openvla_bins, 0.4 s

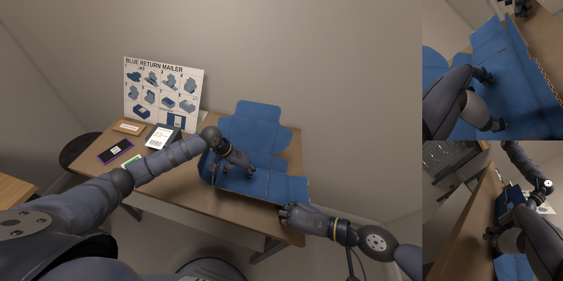R 236 255 555, -17 27 95, -92 -39 -6, 0, tips 16 57 118, 25 48 124, 5 44 119, -10 41 59, -22 40 54. L 104 135 676, 1 66 75, -99 -8 8, 72, tips 15 -2 124, 24 -89 125, 7 -89 125, -10 -40 66, -22 -39 59. Base. Head 17 49. Camera 614, 0 -66 -75

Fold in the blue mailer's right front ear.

127 129 136 134 123 128 0 127 127 127 129 128 128 127 128 128 128 128 128 128 128 128 128 131 131 128 128 128 196 128 128 128 128 127 128 128 127 128 128 128 128 128 128 128 128 128 128 128 128
